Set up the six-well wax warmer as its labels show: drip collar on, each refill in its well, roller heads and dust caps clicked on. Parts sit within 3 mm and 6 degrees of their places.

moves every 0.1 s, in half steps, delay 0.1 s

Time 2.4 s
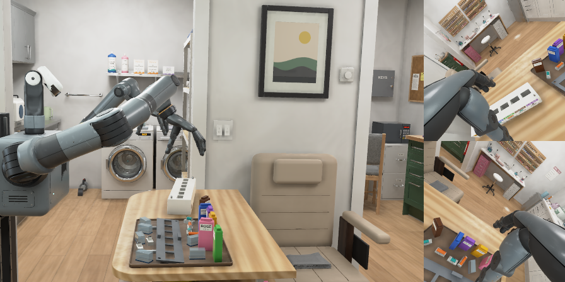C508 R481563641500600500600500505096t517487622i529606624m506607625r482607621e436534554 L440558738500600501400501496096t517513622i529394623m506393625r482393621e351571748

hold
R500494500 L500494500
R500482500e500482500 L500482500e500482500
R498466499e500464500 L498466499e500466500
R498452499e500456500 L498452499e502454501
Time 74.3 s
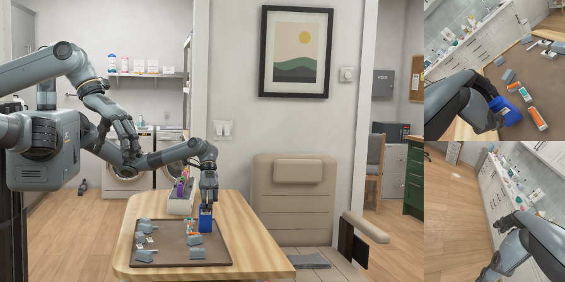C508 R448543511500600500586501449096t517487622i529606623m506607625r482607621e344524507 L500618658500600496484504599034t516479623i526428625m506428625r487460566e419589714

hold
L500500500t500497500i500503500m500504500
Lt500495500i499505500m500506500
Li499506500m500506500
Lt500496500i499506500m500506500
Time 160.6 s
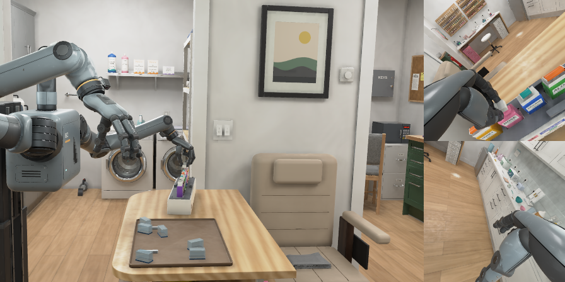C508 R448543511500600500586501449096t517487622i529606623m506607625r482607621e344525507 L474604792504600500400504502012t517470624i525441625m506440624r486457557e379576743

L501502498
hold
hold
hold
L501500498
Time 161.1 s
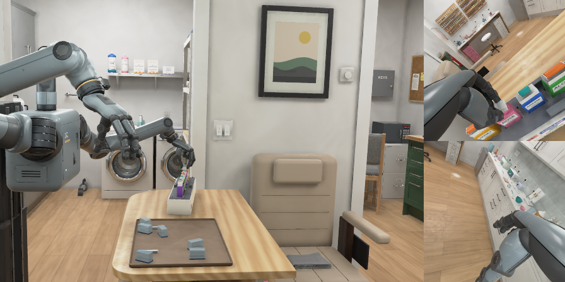C508 R448543511500600500586501449096t517487622i529606623m506607625r482607621e344525507 L474604792504600500400504502012t517470624i525441625m506440624r486457557e379576743

hold
hold
hold
L500506500500498500500t505464484i498521490m500516492
L503514499t506462482i498522489m500517491
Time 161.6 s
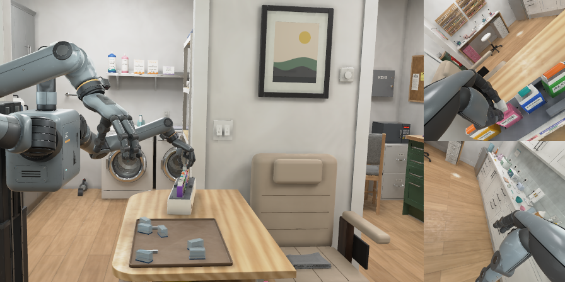C508 R448543511500600500586501449096t517487622i529606623m506607625r482607621e344525507 L474605791504600500400504502012t517469624i525441625m506440624r486457557e379576743

L503516499500498500500t506461481
L500514500i498522490
L500520500
L500528500
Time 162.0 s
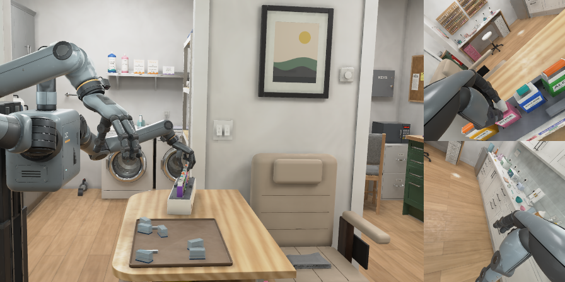C508 R448543511500600500586501449096t517487622i529606623m506607625r482607621e344525507 L475608791504600501400504501012t517469624i525441625m506440624r486457557e379578742

L500538500
L499548502
L500544504t506461481i498521491m500517492
L501534503
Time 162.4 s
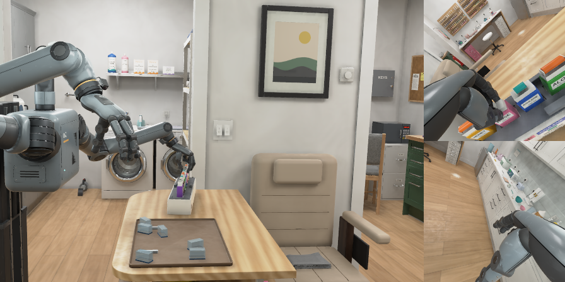C508 R447543510500600501586500449096t517487622i529606623m506607625r482607621e344524507 L474610791505600501400505501012t516469623i525441625m506440623r486457557e379579742

L501514503
L501498503
L501496503
hold
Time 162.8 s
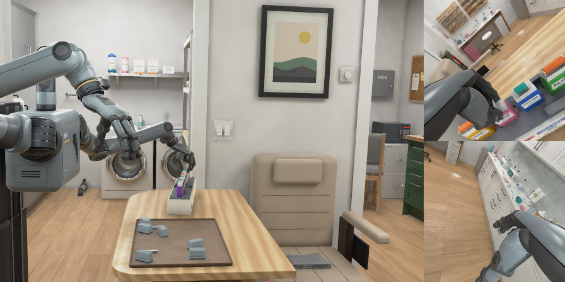C508 R448543511499600500586501449096t517487622i529606623m506607625r482607621e344525507 L475609791504600500400504501012t516469623i525441625m506440624r486457557e379578742

hold
hold
L500498500
hold
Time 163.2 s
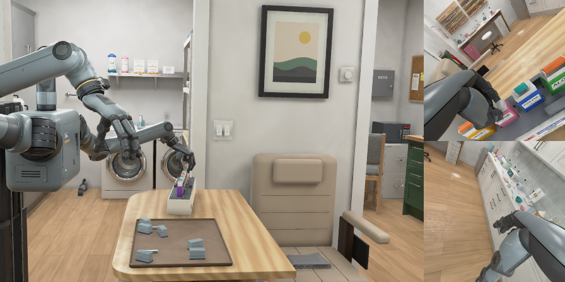C508 R448543511500600500586501449096t517487622i529606623m506607625r482607621e344525507 L474609791504600500400504501012t516469623i525441625m506440624r486457557e379578742

L500496500
hold
hold
hold
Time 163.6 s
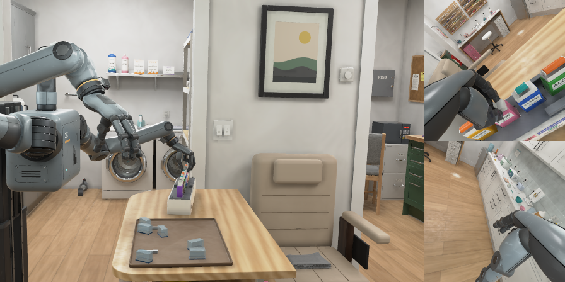C508 R448543511500600500586501449096t517487622i529606623m506607625r482607621e344525507 L474609791504600500400504501012t516469623i525441625m506440624r486457557e379578742

Lt502479493i499511496m500510496
L499500502t500501500i500501500m500501500
Li500499500m500499500
L498494499t500501500i500498500m500498500
L499476497t500500499i500497500m500498500
